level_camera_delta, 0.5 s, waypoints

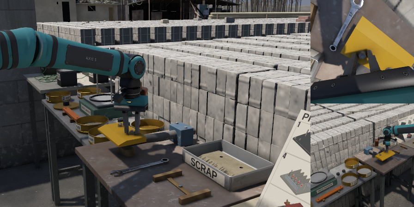R -84 401 1174, 0 100 0, -97 0 23, 28. Camera 511, 0 25 97, 100 1 0

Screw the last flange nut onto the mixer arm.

R500500500500499500472
